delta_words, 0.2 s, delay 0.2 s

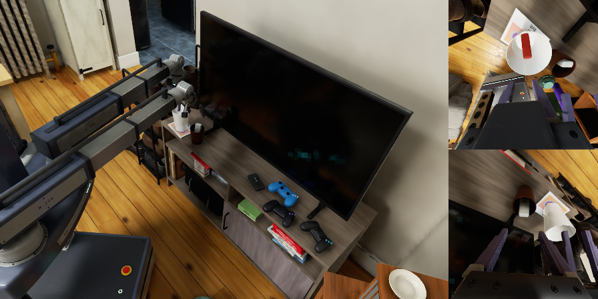R -84 936 1246, 17 86 48, -94 0 34, 67. L -200 956 1304, -5 94 -33, 98 -1 -19, 38. Camera 1710, 4 69 73, 100 -6 0

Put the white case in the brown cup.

R left 8 near 13 tipaway 0 open 13 L left 36 down 1 near 63 tipaway 1 open 42
